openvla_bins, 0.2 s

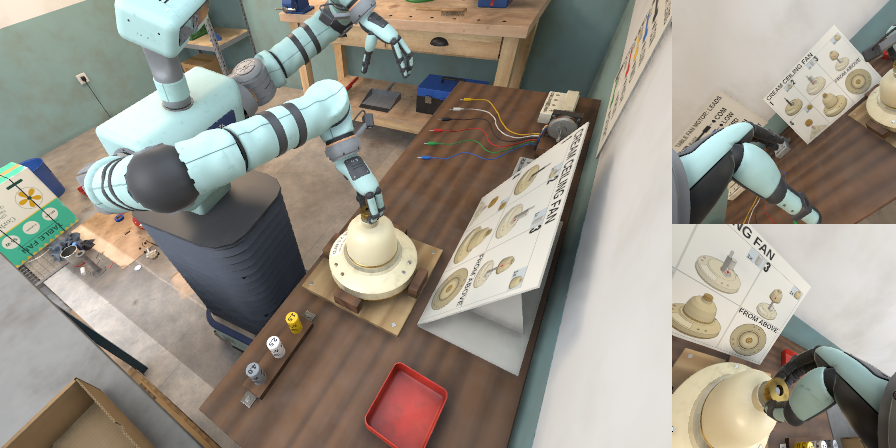R 62 -26 644, 12 68 73, 43 62 -65, 24, tips 13 21 104, 20 58 105, 5 57 105. L 109 -343 747, 12 68 72, -89 -25 39, 81, tips 13 10 103, 18 -89 104, 3 -90 105. Base. Camera 646, -13 -68 -72

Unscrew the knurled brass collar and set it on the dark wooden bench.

128 128 128 128 128 128 30 128 129 128 128 126 128 128 127 127 128 128 128 128 128 128 255 128 128 128 128 128 128 128 128 128 128 128 128
